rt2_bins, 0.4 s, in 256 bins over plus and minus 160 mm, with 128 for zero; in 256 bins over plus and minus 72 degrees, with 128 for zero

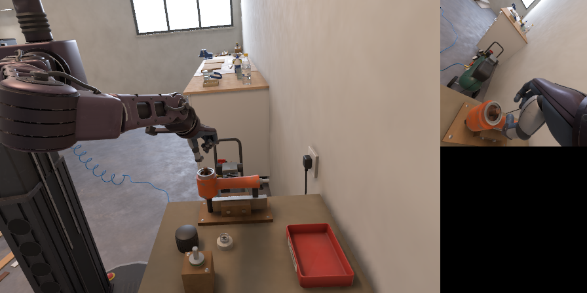R 431 -153 199, 18 -2 -98, 48 87 7, 15, tips 14 20 91, 14 59 91, 5 36 63, -8 34 55, -18 33 50. Base. Camera 398 -809 524, 10 90 -41, 98 -15 -9

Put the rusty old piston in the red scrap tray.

0 129 131 102 130 143 127 206 128 128 128 128 128 128 128 128 128 128 128 128 128 128 128 128 128 128
